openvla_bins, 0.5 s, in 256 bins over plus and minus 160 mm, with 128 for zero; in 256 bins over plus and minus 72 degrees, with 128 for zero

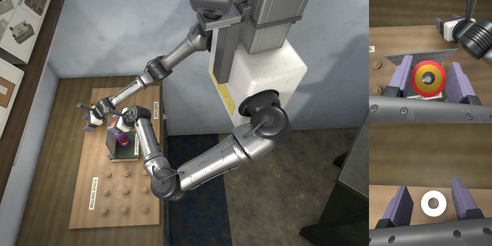R -519 3 1344, -74 48 47, -23 -84 50, 60. L -312 3 1134, -75 20 64, 21 -84 50, 52. Base. Camera 2068, -1 -51 -86

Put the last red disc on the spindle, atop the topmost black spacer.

129 135 138 128 128 128 162 130 137 143 128 128 128 127 128 128 128
